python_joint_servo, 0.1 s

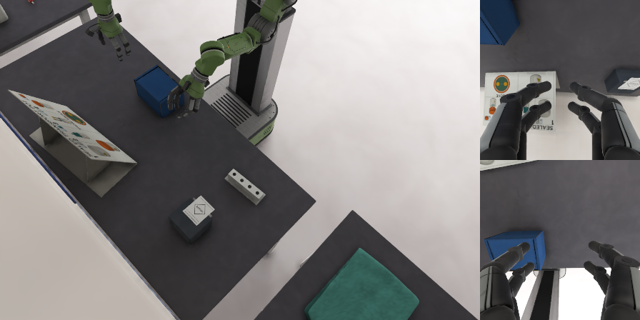R joints -4 15 58 34 130 135 -137, 598 -157 241, 0 1 -100, 2 -100 -1, 91, tips 19 -55 147, 18 53 147, -18 48 147, -18 -52 147. L joints 6 -17 48 82 33 -90 -68, 599 223 222, 62 -4 -79, 1 100 -5, 28, tips 18 22 146, 18 -21 147, -18 -22 147, -18 22 147. Torso joints 832. Base. Camera 1060 875 1372, -38 -27 -89, -71 70 9
right.servo_j([-0.075, 0.256, 1.017, 0.589, 2.267, 2.361, -2.393])
right.gripper.move(0.091)
right.move_thumb(0.019, -0.055, 0.147)
right.move_index(0.018, 0.053, 0.147)
right.move_middle(-0.018, 0.048, 0.147)
right.move_ring(-0.018, -0.052, 0.147)
left.servo_j([0.101, -0.296, 0.842, 1.435, 0.576, -1.575, -1.185])
left.gripper.move(0.028)
left.move_thumb(0.018, 0.022, 0.146)
left.move_index(0.018, -0.021, 0.147)
left.move_middle(-0.018, -0.022, 0.147)
left.move_ring(-0.018, 0.022, 0.147)
torso.move(0.832)
base.move(0.000, 0.000, 0.000)

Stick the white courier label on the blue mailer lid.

right.servo_j([-0.076, 0.257, 1.019, 0.586, 2.262, 2.364, -2.394])
right.gripper.move(0.084)
right.move_thumb(0.019, -0.051, 0.147)
right.move_index(0.018, 0.049, 0.147)
right.move_middle(-0.018, 0.043, 0.147)
right.move_ring(-0.018, -0.047, 0.147)
left.servo_j([0.244, -0.234, 0.814, 1.370, 0.665, -1.449, -1.086])
left.move_index(0.018, -0.022, 0.147)
